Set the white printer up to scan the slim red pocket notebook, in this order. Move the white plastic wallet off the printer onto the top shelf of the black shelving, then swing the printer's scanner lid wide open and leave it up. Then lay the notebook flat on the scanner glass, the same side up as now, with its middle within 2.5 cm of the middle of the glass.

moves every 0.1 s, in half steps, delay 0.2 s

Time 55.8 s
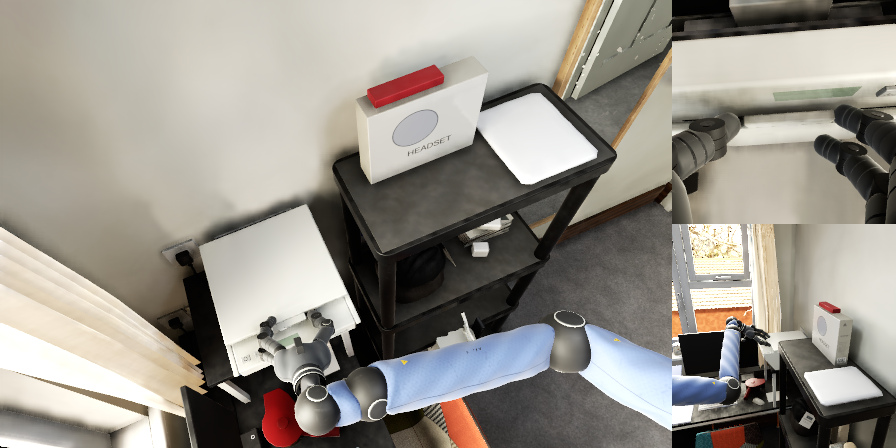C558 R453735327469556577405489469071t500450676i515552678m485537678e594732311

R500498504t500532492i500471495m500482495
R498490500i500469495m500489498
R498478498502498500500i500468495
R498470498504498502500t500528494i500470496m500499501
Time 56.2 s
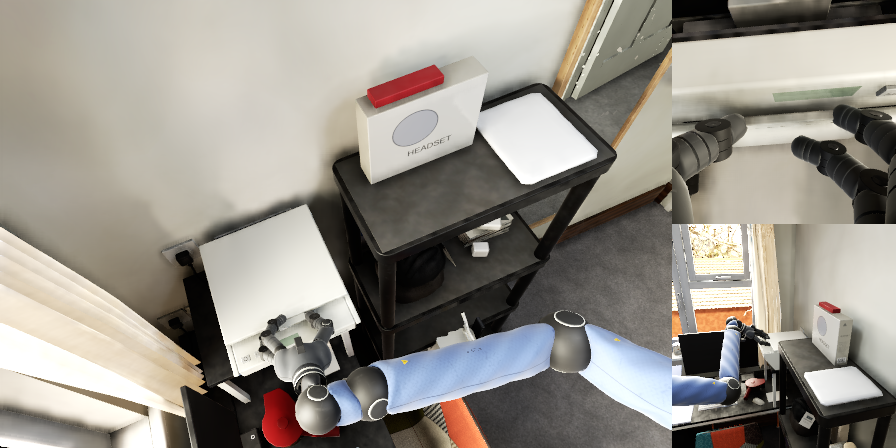C558 R453735327468556577405488470055t500456675i515551678m485516672e594733311

R498460500506498503500t500525495i500472497m500503502
R496452502508498503500t500522496i500475497m500505502
R494438503510498503500t500519497i500476497m500506502
R493426507512498503500t500517497i500477497m500505501
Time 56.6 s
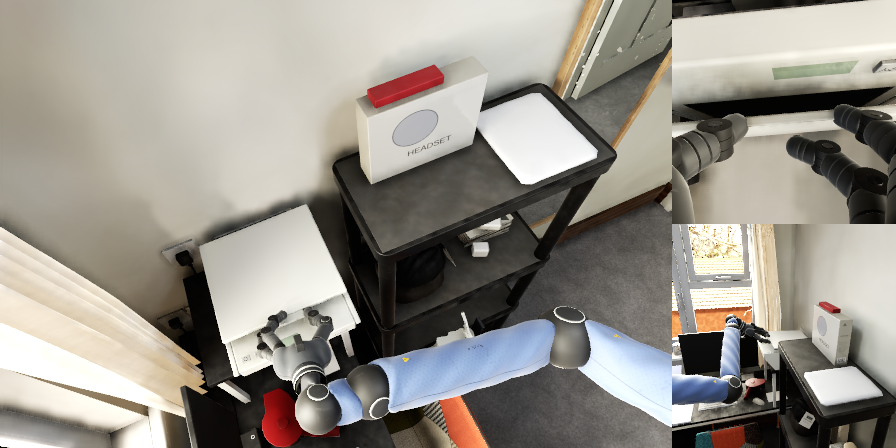C558 R453728328467553578406487469054t500457676i515552678m485515673e593729313

R490414515515498506500m500504501
R487406523515498506500
R485402528515498506500t500520496i500476497m500499500
R482402536517498508500t500521496i500475497
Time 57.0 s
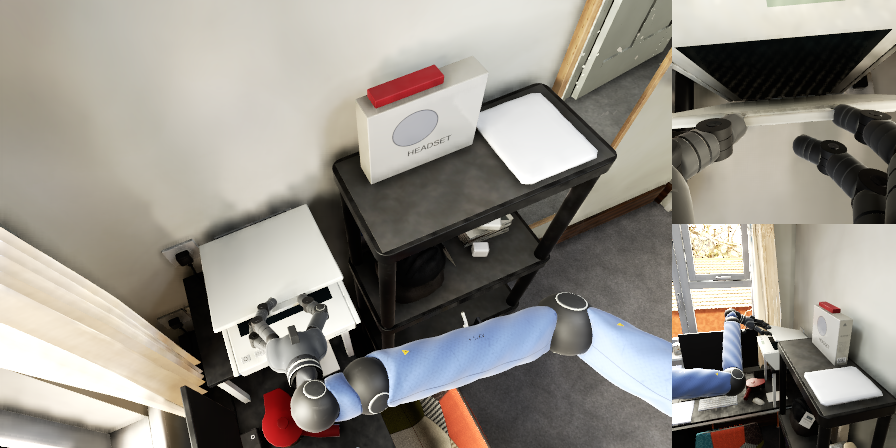C558 R452714330466546582406487468057t500456676i515551678m485520675e592721316

R479402544517500508500
R476406551517500508500
R473414555517498508500
R470418563517498508500
